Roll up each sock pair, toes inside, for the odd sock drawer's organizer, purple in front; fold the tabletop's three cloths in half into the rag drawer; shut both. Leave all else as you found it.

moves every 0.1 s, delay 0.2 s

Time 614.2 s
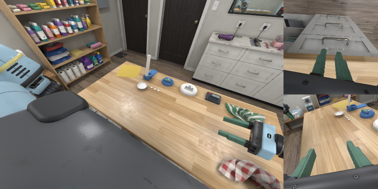C547 R581593296430534563567500574068e598612197 L418621331510598518427495568020e398493304 E532547

L505492512500502501500
L503496507
L502496507500501500500
L503496508500501501500
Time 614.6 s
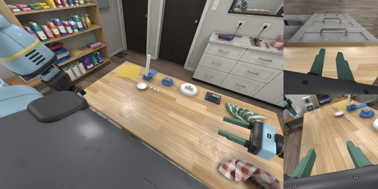C547 R581593296430534563567500574068e598612197 L421616337509598517429494571025e410487308 E532547

L503496508
L503496507500501500500
L503496507
L503496508501501501500e505498500
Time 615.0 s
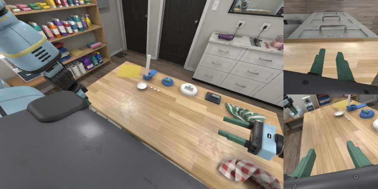C547 R581593296430534563567500574068e598612197 L422615340508598517430493571025e415486310 E532547

L503496508501501501503e501499498
L504495508e499499498
L504495508500501500500e499498498
L503495509500501501500e499499498
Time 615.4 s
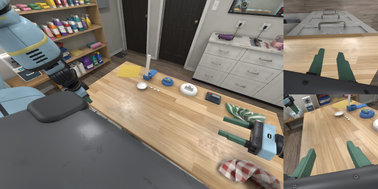C547 R581592296430534563567500574068e598612197 L423613343507598517432492573028e418485310 E532547

L503497507500501501500e499500499
L503495507500501501500e499499498
L503495507
L502497507500501501500
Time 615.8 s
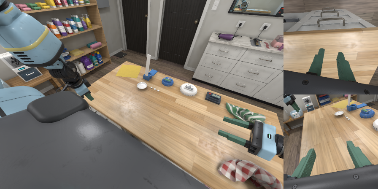C547 R581592296430534563567500574068e599612197 L425611347506598517433492574028e417484309 E532547

L503496507
L503496508500501500500
L506492514500502501500e498500499
L510487523500504502503
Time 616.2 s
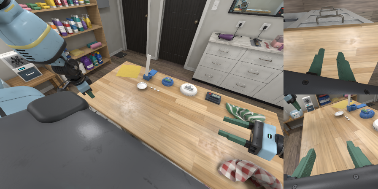C547 R581592296430534563567500574068e598612197 L426609350506598517434491575028e418484309 E532547

L510486524500504502500
L508490518500502502500e502500502
L504495510e500501501
hold
